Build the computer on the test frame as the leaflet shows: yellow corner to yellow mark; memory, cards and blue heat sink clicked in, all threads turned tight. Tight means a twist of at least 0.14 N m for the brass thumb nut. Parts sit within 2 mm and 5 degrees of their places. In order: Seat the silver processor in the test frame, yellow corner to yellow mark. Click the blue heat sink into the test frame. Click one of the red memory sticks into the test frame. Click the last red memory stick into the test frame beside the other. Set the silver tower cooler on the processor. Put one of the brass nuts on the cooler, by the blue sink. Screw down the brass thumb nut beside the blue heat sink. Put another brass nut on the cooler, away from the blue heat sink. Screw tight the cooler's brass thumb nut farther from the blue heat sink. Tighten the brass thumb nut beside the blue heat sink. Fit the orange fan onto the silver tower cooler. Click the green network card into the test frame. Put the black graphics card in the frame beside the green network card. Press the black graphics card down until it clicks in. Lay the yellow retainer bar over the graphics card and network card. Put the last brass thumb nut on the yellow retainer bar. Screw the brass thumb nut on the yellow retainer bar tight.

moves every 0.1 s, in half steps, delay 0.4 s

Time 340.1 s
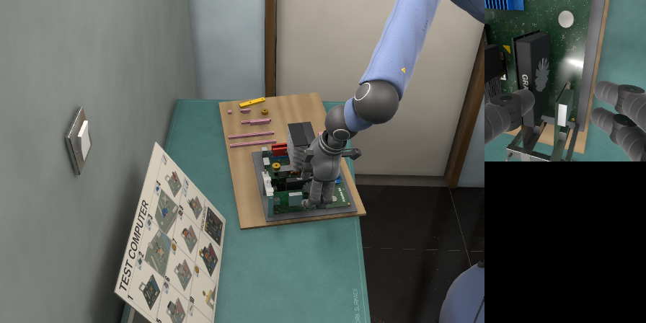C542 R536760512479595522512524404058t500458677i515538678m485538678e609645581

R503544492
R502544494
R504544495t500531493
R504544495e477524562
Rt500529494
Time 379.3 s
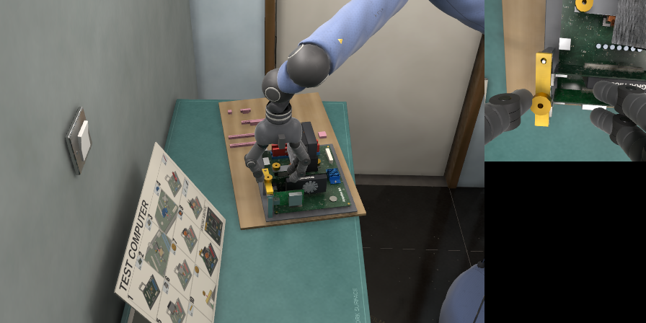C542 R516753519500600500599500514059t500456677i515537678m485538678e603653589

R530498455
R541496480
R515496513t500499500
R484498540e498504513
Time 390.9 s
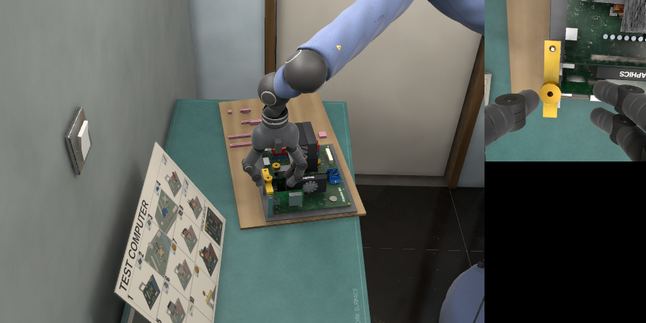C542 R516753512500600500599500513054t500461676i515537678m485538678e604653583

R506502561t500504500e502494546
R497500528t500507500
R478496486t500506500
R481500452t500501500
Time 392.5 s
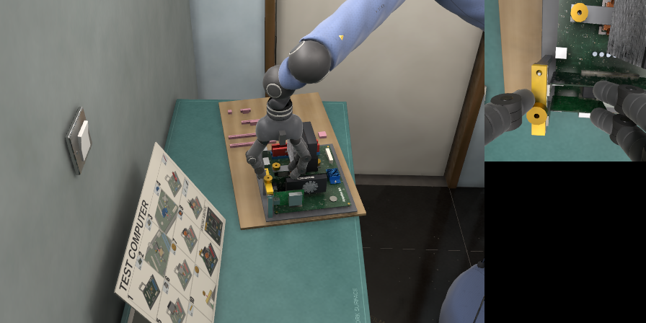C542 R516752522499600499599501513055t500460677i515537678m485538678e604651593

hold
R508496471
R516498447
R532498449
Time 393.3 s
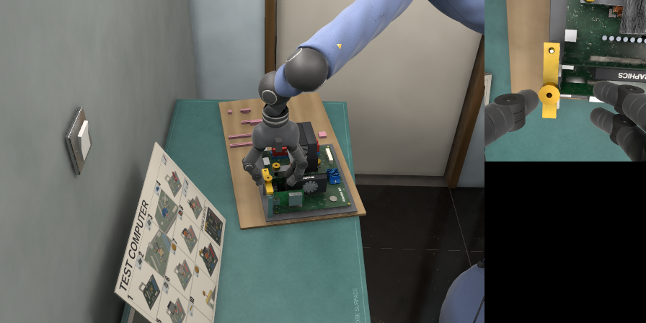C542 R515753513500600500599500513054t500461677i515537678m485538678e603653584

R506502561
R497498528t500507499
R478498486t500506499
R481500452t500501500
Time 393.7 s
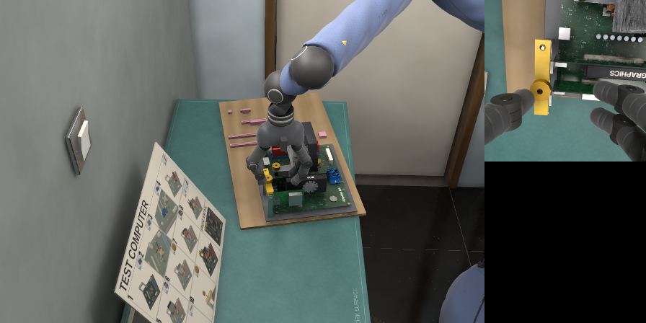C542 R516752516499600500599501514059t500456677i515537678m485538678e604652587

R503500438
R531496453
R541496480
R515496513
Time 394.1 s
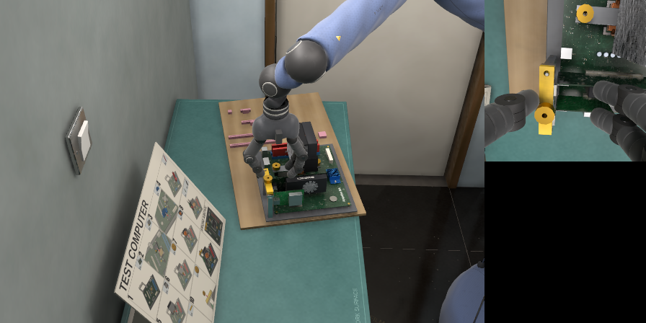C542 R514752520500600499599500513053t500462676i515537678m485538678e604652589

R484498540
R485500558
R504502562
R498500530t500507499
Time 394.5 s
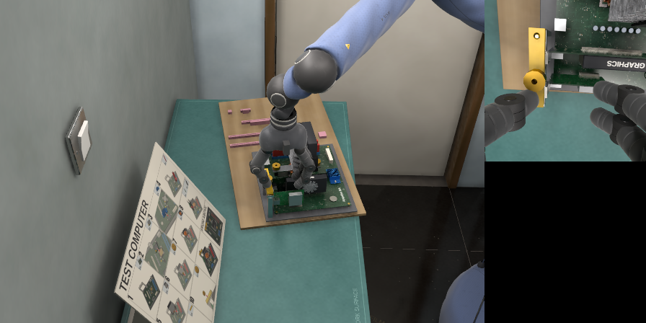C542 R519752513499600500599501514055t500460677i515537678m485538678e604651586

R478496486
R482500450t500501499
R504500436t500499500
R531498453
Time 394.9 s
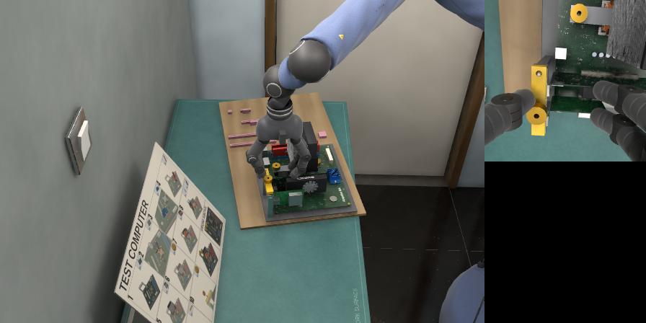C542 R517752522500600499599500513056t500459677i515537678m485538678e604651592

R540494479
R512496514
R481498540
R487502559
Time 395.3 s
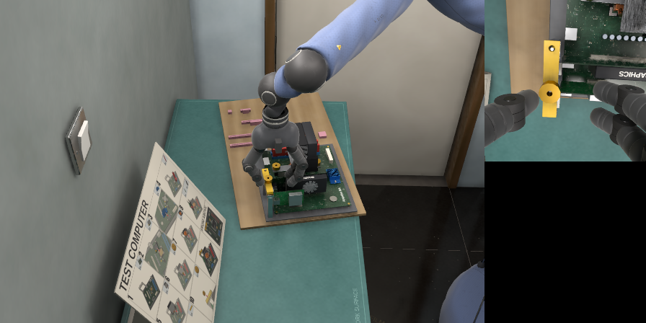C542 R515753513500600500599500513054t500461676i515537678m485538678e603653584

R507504562t500503500e504492550
R499498529t500506499e500500510
R479494485
R482500450t500501500
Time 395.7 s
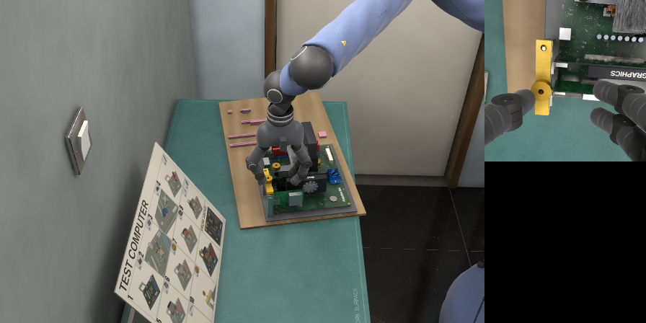C542 R516752518499600500599501514059t500456677i515537678m485538678e603652589

R503502438
R528498454
R540494479
R515496513
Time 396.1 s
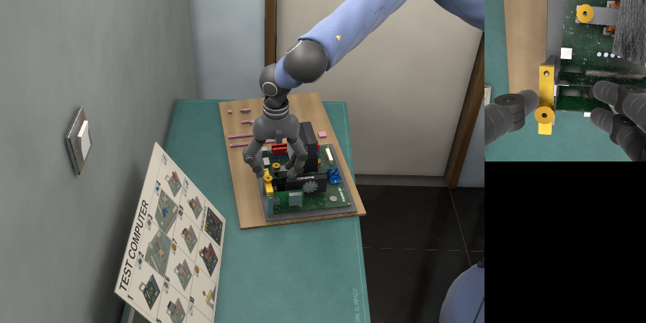C542 R514752519500600499599500513054t500462676i515537678m485538678e604652589

R482498542
R484500560
R505502565
R499500532t500505499
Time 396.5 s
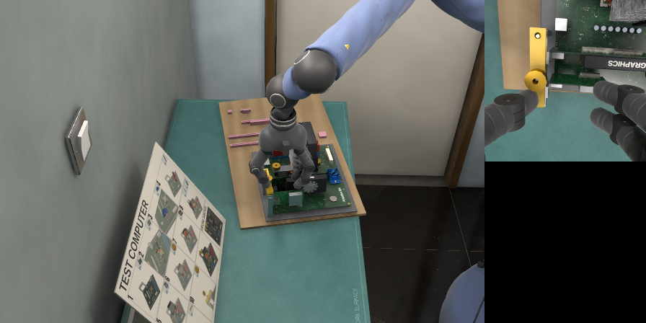C542 R519752513499600500599501514054t500461677i515537678m485538678e604652586

R477496491t500504499
R476500475t500501500
R491500486
hold
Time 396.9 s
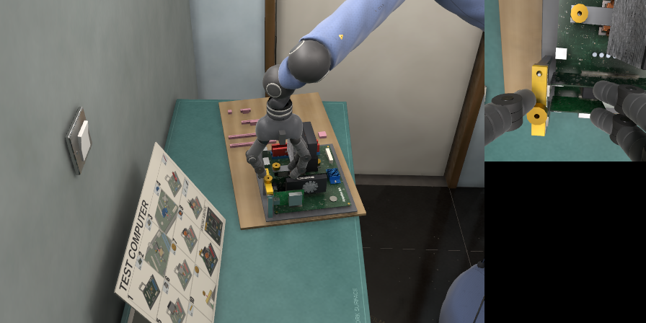C542 R516752523499600499599501513055t500460677i515537678m485538678e604651593

hold
hold
hold
R501500496
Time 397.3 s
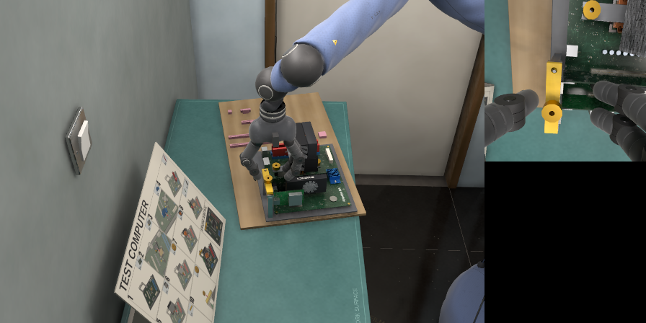C542 R513753520500600500599500513054t500461676i515537678m485538678e603653587

R501500496
hold
hold
R509496470
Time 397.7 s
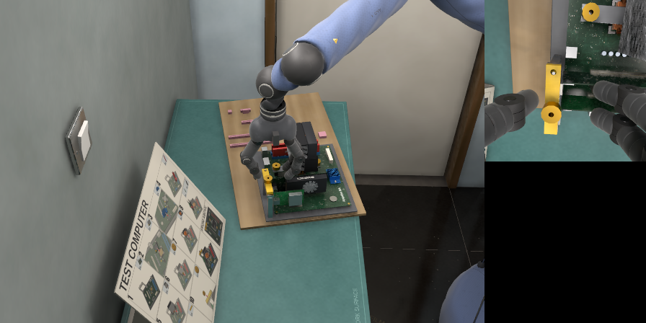C542 R513753520500600500599500513054t500461677i515537678m485538678e603653588

R517496446
R535498449
R540498475
R514496515
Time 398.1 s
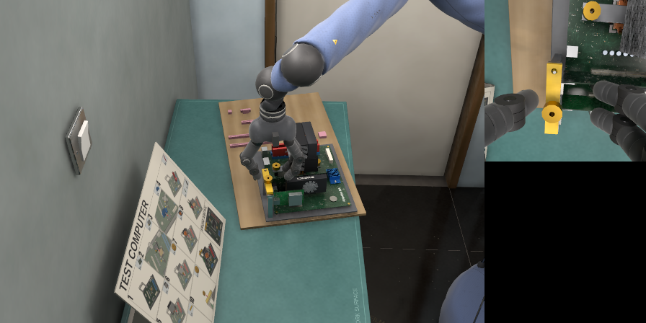C542 R513753519500600500599500513054t500461677i515537678m485538678e603653587

R482496542
R485500558
R501500567t500499500e503492547
R498502538
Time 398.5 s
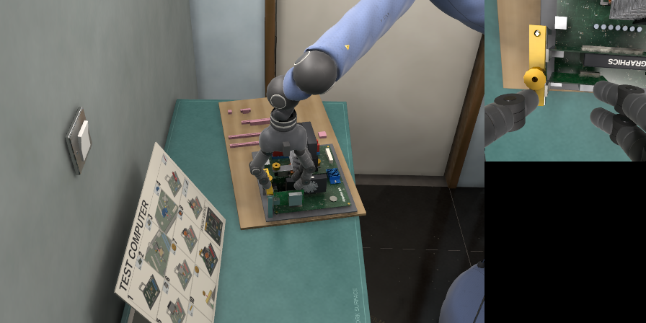C542 R519752512499600500599501513054t500462677i515537678m485538678e604652586

R480498490t500508499
R483498451t500503500
R504500436
R529498452
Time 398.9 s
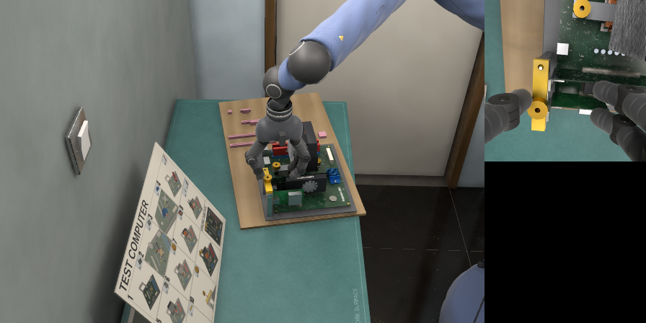C542 R516753522499600499599501514057t500458677i515537678m485538678e604651592

R540496479
R513494512
R481498540
R486500557
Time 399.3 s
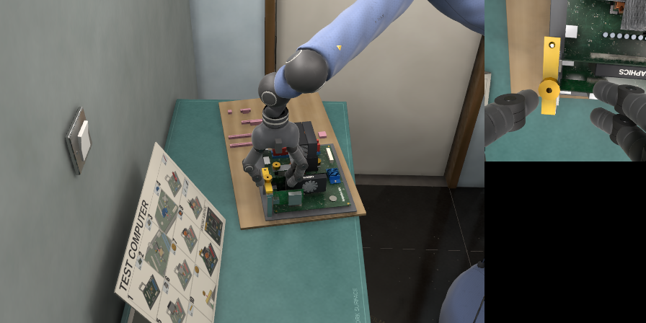C542 R516753512500600500599500513054t500461677i515537678m485538678e603653583

R506502563t500501500
R499498532
R480496490t500507499
R478500476t500503499
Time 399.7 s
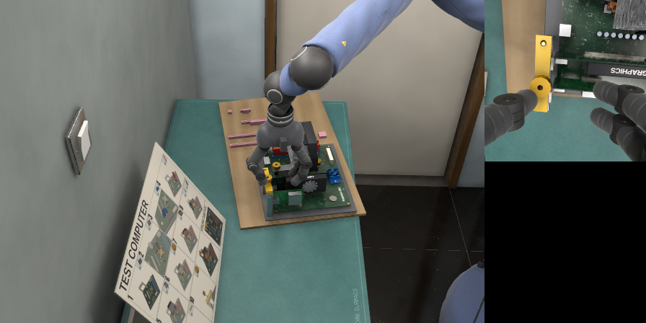C542 R516752516499600499599501514057t500458677i515537678m485538678e604652586

Rt500501500
Rt500499500
hold
hold
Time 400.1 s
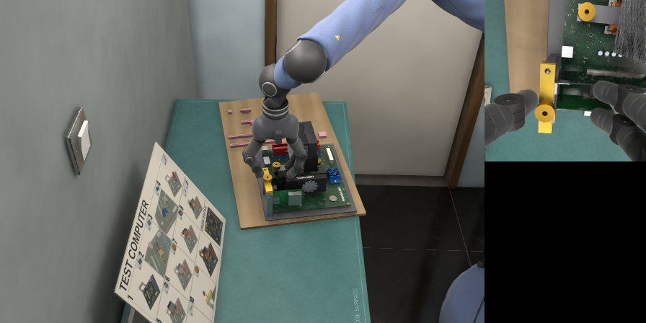C542 R513753520500600499599500513053t500462677i515537678m485538678e603653587

hold
R497498493495500496500t500509500i500492500m500492500
R494496488489500492500t500512500i500488500m500488500
R491496486482500487500t500512500i500488500m500488500
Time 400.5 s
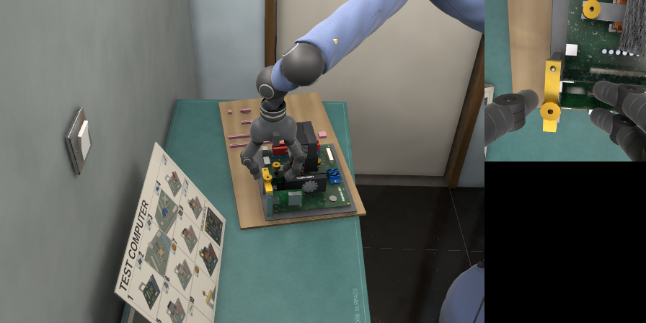C542 R513753520500600499599500513054t500461677i515537678m485538678e603653588

R489498485480500483500t500501500i500499500m500499500
R490502483482500484500t500501499i500501500m500501500
R493504485484500488500t500508498i500495499m500495499
R497504490489500492500t500512497i500491498m500491498
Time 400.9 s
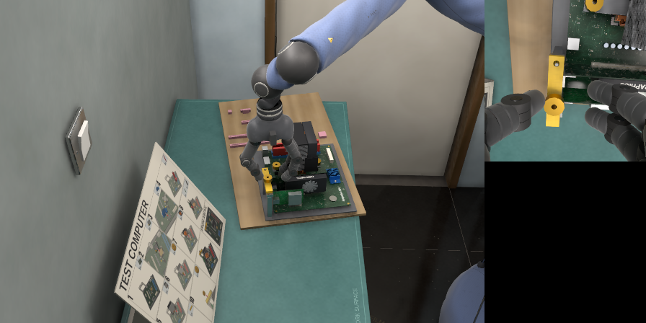C542 R512752518505600492599496513035t500470677i515528678m485528678e601656588

R498502496494500495500t500501500i500498500m500498500
R502502494497500498500t500498501i500501501m500501501
Rt500501500i500499500m500499500
R501498498t500499500i500501500m500500501
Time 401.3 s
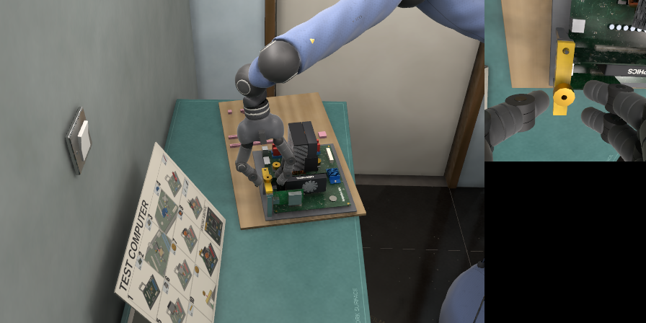C542 R510753515514597481598488514029t500475676i515526678m485526678e598661587

Rt500503499i500497499m500497499
Rt500506499i500495499m500495499
Rt500508498i500493498m500494498
Rm500495499
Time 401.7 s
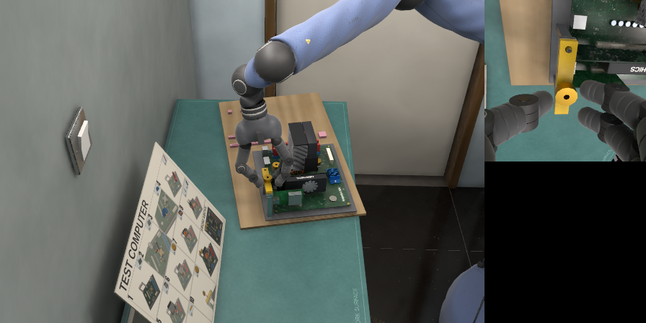C542 R510754515516597479598487514024t500477675i515523677m485524678e597663588

R503496500t500494502i500503501m500502501
Rt500493503i500503502
Rt500492503i500504502
Rt500498501i500501501m500502501
hold
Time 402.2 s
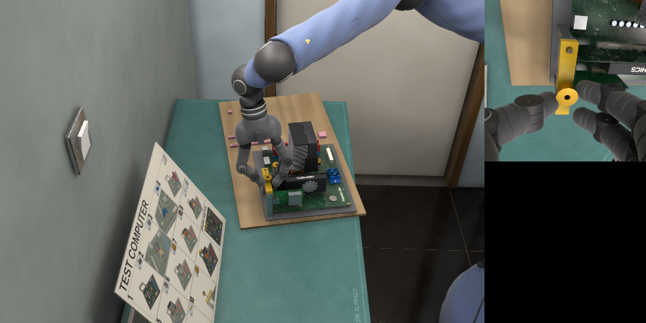C542 R509754515516597479598487514014t500482674i515519676m485518676e597663588

Rt500506500i500494500m500496501
R504498498t500506500m500495500
Rt500506500i500494500m500494500
R504498498499500502500t500506500i500499500m500494500
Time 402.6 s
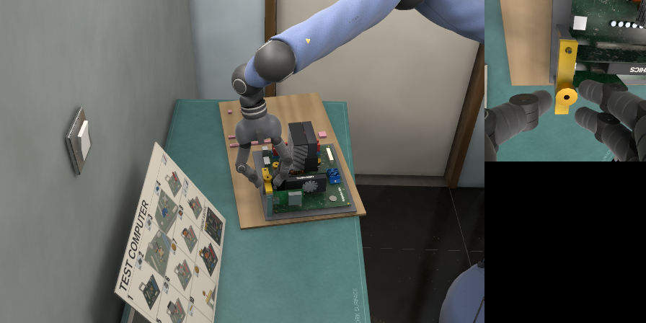C542 R510753515516597479598487514025t500475677i515523678m485522678e597663588

Rt500501500m500495500
Rt500501499m500494500
Rm500494500
Rm500494500
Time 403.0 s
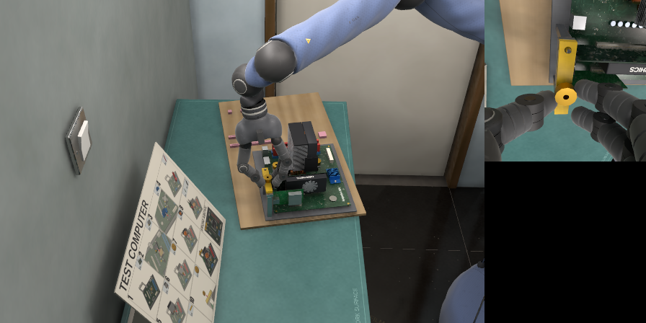C542 R510753515515597479598487514014t500481678i515518679m485516678e597663589

R501498498500508500500t500508497i500493498m500496498
R501498498500524500500t500522491i500483494m500487493
R502498501500534500500t500532483i500474488m500479488
R502496501500538500500t500534481i500471486m500480488
